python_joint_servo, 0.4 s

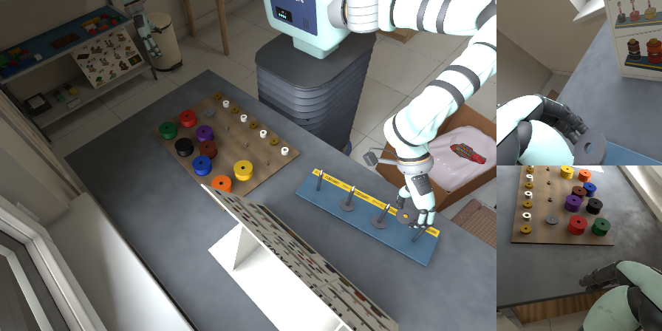R joints 40 94 -25 105 144 -94 12, 423 -366 902, -45 -3 -89, 64 69 -34, 81, tips 13 -10 103, 18 89 104, 3 90 105. L joints 105 114 -114 107 -141 74 -105, 428 599 868, 0 0 -100, -36 -93 0, 31, tips 13 -17 104, 20 -61 105, 5 -60 105. Torso joints 160. Base. Camera 873 617 1500, -38 -47 -80, -72 70 -7
right.servo_j([0.699, 1.646, -0.428, 1.828, 2.508, -1.632, 0.205])
right.gripper.move(0.081)
right.move_thumb(0.013, -0.010, 0.103)
right.move_index(0.018, 0.089, 0.104)
right.move_middle(0.003, 0.090, 0.105)
left.servo_j([1.830, 1.996, -1.986, 1.875, -2.465, 1.297, -1.828])
left.gripper.move(0.031)
left.move_thumb(0.013, -0.017, 0.104)
left.move_index(0.020, -0.061, 0.105)
left.move_middle(0.005, -0.060, 0.105)
torso.move(0.160)
base.move(0.000, 0.000, 0.000)

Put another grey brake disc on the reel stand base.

right.servo_j([0.702, 1.643, -0.430, 1.826, 2.506, -1.635, 0.206])
left.servo_j([1.783, 2.069, -2.004, 1.805, -2.404, 1.155, -1.889])
left.gripper.move(0.016)
left.move_thumb(0.014, -0.030, 0.101)
left.move_index(0.019, -0.054, 0.103)
left.move_middle(0.005, -0.054, 0.103)
